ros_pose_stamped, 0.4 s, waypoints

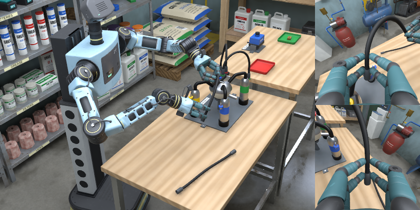R 624 -146 225, 78 40 -48, 57 -78 26, 6, tips 19 -10 132, 19 12 131, -19 12 130, -19 -13 130. L 623 75 281, 74 -47 -49, -63 -73 -25, 6, tips 19 10 132, 19 -12 131, -19 -13 130, -19 12 130. Base. Camera 918 -1549 1179, -29 79 -54, 95 32 -5
right_pose: {position: {x: 0.6235, y: -0.1460, z: 0.2249}, orientation: {x: -0.795, y: -0.329, z: -0.507, w: 0.044}}
right_gripper: {position: 0.0063}
right_thumb: {thumb_x: 0.0190, thumb_y: -0.0102, thumb_z: 0.1316}
right_index: {index_x: 0.0186, index_y: 0.0123, index_z: 0.1315}
right_middle: {middle_x: -0.0186, middle_y: 0.0123, middle_z: 0.1299}
right_ring: {ring_x: -0.0186, ring_y: -0.0128, ring_z: 0.1304}
left_pose: {position: {x: 0.6230, y: 0.0752, z: 0.2808}, orientation: {x: 0.784, y: -0.359, z: 0.501, w: 0.070}}
left_gripper: {position: 0.0063}
left_thumb: {thumb_x: 0.0189, thumb_y: 0.0101, thumb_z: 0.1316}
left_index: {index_x: 0.0186, index_y: -0.0124, index_z: 0.1314}
left_middle: {middle_x: -0.0186, middle_y: -0.0130, middle_z: 0.1301}
left_ring: {ring_x: -0.0186, ring_y: 0.0121, ring_z: 0.1304}
base: {forward: 0.0000, left: 0.0000, turn_left: 0.000}

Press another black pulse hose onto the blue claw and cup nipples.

right_pose: {position: {x: 0.6231, y: -0.1469, z: 0.2245}, orientation: {x: -0.795, y: -0.329, z: -0.507, w: 0.044}}
right_gripper: {position: 0.0000}
right_thumb: {thumb_x: 0.0190, thumb_y: 0.0315, thumb_z: 0.0960}
right_index: {index_x: 0.0186, index_y: -0.0400, index_z: 0.0719}
right_middle: {middle_x: -0.0186, middle_y: -0.0365, middle_z: 0.0772}
right_ring: {ring_x: -0.0186, ring_y: 0.0364, ring_z: 0.0765}
left_pose: {position: {x: 0.6229, y: 0.0736, z: 0.2809}, orientation: {x: 0.784, y: -0.359, z: 0.502, w: 0.070}}
left_gripper: {position: 0.0000}
left_thumb: {thumb_x: 0.0189, thumb_y: -0.0315, thumb_z: 0.0951}
left_index: {index_x: 0.0186, index_y: 0.0399, index_z: 0.0718}
left_middle: {middle_x: -0.0186, middle_y: 0.0371, middle_z: 0.0764}
left_ring: {ring_x: -0.0186, ring_y: -0.0377, ring_z: 0.0755}
base: {forward: -0.0198, left: -0.0695, turn_left: 0.179}
